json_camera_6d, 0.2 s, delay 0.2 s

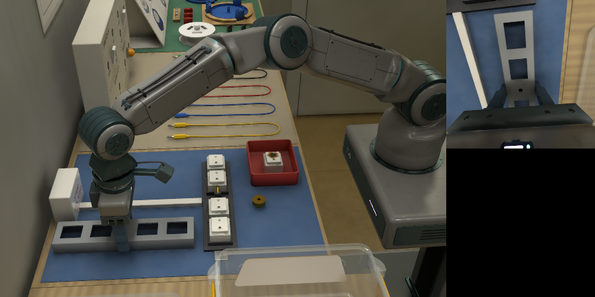R -180 154 964, 2 80 60, 5 60 -80, 56. Base. Camera 718, -1 -80 -60
{"arm": {"position": [-0.180, 0.154, 0.964], "rotation": [0.999, -0.043, 0.025, 0.046, 0.603, -0.797], "gripper": 0.056}, "base": [0.000, 0.000, 0.000]}

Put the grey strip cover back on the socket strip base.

{"arm": {"position": [-0.180, 0.119, 0.939], "rotation": [0.998, -0.048, 0.032, 0.054, 0.603, -0.796], "gripper": 0.046}, "base": [0.000, 0.000, 0.000]}
